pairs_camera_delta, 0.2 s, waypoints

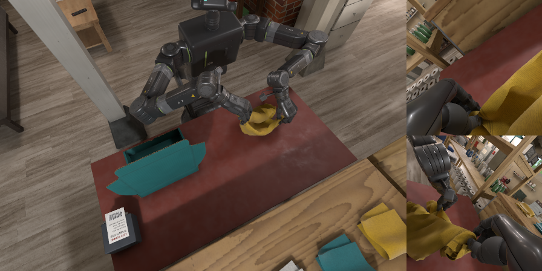R 158 -81 855, 22 51 83, 94 11 -32, 0, tips 24 57 119, 21 72 125, 6 42 122, -12 55 122, -27 57 110. L 382 -70 1011, 5 48 88, -60 -69 41, 0, tips 14 -36 125, 22 -50 126, 2 -50 126, -12 -47 122, -27 -49 110. Base. Camera 932, -5 -48 -88

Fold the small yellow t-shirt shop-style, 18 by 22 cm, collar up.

R: position x=-4 y=-5 z=-33 rotation rx=+0.2 ry=-1.0 rz=-0.3 thumb thumb_x=-4 thumb_y=+18 thumb_z=-12 index index_x=+0 index_y=-16 index_z=-4 middle middle_x=-1 middle_y=-5 middle_z=-2 ring ring_x=+0 ring_y=+0 ring_z=+0 little little_x=+0 little_y=+0 little_z=+0 | L: position x=+6 y=-31 z=-47 rotation rx=+0.0 ry=-0.5 rz=-1.1 thumb thumb_x=+6 thumb_y=-38 thumb_z=-19 index index_x=-3 index_y=+21 index_z=-10 middle middle_x=+2 middle_y=+11 middle_z=-6 ring ring_x=+0 ring_y=+0 ring_z=+0 little little_x=+0 little_y=+0 little_z=+0 | base forward=+0 left=+1 turn_left=+0.0
